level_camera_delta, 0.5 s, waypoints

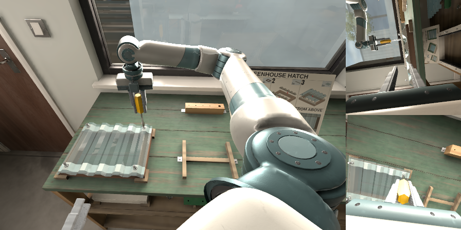R -140 467 516, 0 100 0, 100 0 6, 28. L -294 578 170, 4 -1 100, 0 100 1, 40. Base. Head -45 44. Camera 646, 0 70 72, 100 0 0

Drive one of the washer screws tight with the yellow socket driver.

R500507499500491501472 L500500500 B500500500
